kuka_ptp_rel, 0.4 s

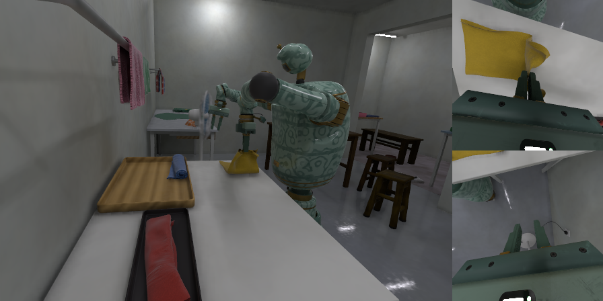R joints 95 73 -77 130 124 -109 0, 409 -298 153, 17 6 -98, 98 1 17, 26. L joints 114 16 -102 123 131 -99 -45, 333 45 118, -1 12 -99, -1 99 12, 5. Torso joints 298. Base. Camera 661 1030 386, -23 -94 -26, -97 22 6

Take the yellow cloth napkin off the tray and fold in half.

L: PTP_REL {A1 0.25, A2 -8.49, A3 -0.67, A4 -6.94, A5 1.88, A6 -0.64, A7 1.43}
L: GRIP(6.6)
